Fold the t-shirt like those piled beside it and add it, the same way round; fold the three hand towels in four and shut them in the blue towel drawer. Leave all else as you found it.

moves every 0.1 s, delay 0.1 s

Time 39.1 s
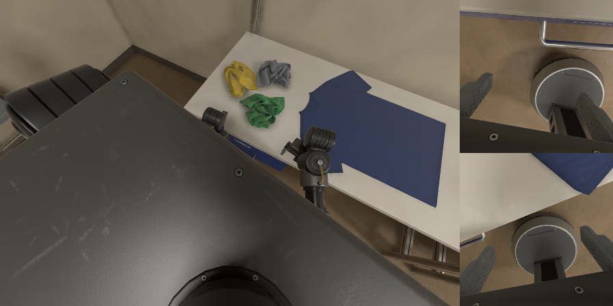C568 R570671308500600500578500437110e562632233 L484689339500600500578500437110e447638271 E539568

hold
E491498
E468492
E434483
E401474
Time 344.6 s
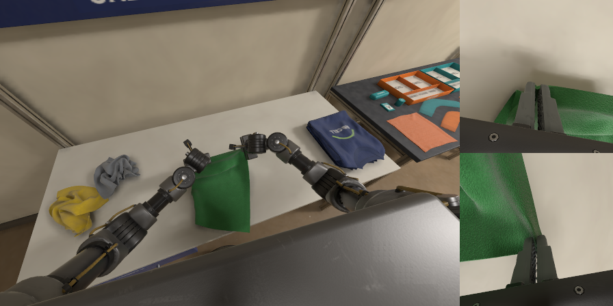C554 R516672379482584551473446579004e583624304 L459672359482584551595500533006e423628268 E486554

R501494496501500500500 L500495496501500500500
R503487492503500501500 L501487492503500501500
R505475485505500502500 L503475485505500502500
R507465481507500502500 L504464480507500502500
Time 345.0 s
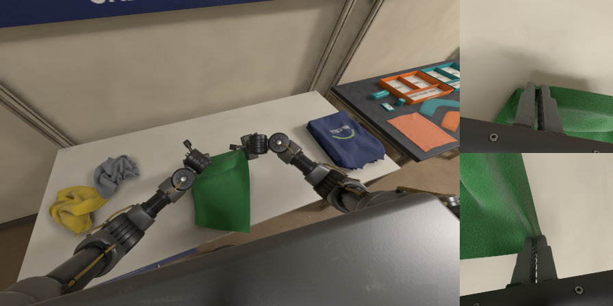C554 R517669377482583553473444578004e585624303 L460669357481582553595500533006e421628268 E486554

R507457479508500503500 L505457478508500502500
R506454480509500503500 L504454480508500503500
R505452484510500503500e493511484 L504453483509499504500
R504453487510500503500e481513487 L504454486510499504500
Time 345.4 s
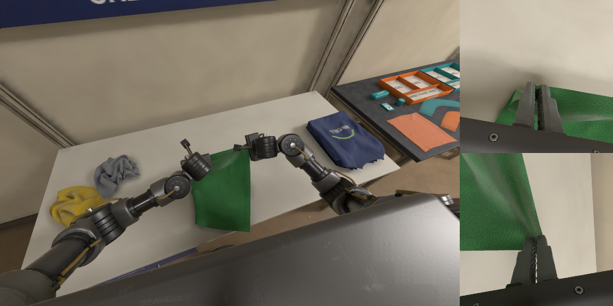C554 R519653369478576562475434571004e589627297 L462652349479576562595500532006e409621274 E486554

R504461492509500503500 L502462491508500503500
R501470496507500502500e487500507 L501472495506500502500
R500478497505500501500e508481529 L500479496504500502500
R497477498505500502500e528455553 L501480497504500502500
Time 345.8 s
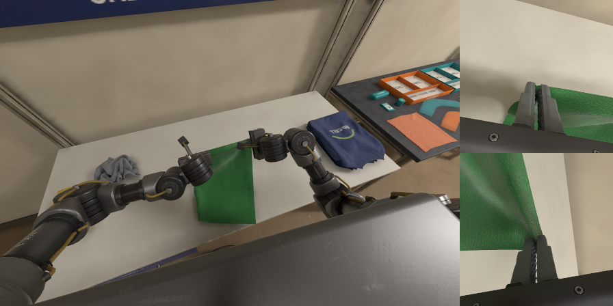C554 R520638366475567570477426563004e584630295 L463639346476568570595500532006e402609284 E486554

R501481498504500502500e543432565 L501481498504500502500e498480515
R504483498504500501500e537423564 L501481498504499502500e499480515
R506487498503500501500e524428552 L501483498504499501500e499483511
R504491499e511453531 L500489498e499491504
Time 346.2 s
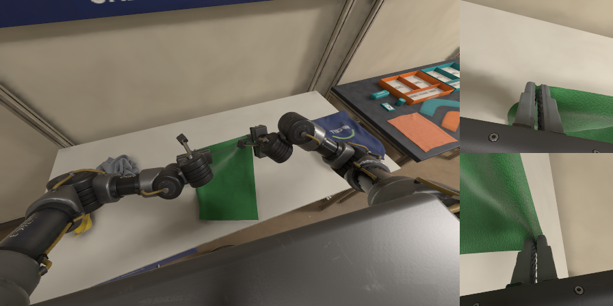C554 R520631364474562574479421558004e596609315 L463631344474563573594500533006e401601290 E486554

Le499497502
L499499499500500501500
hold
R501500501500501500500
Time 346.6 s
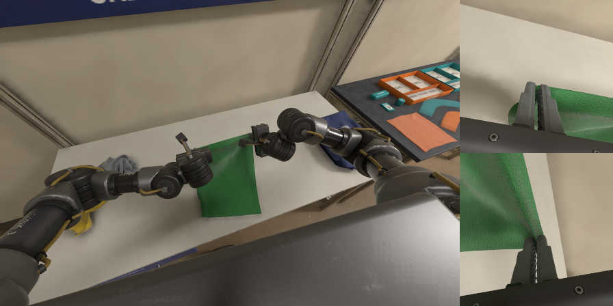C554 R521629364474562574479421558004e600597323 L463629344474562574594500533006e401599292 E486554

R501500500
hold
hold
hold
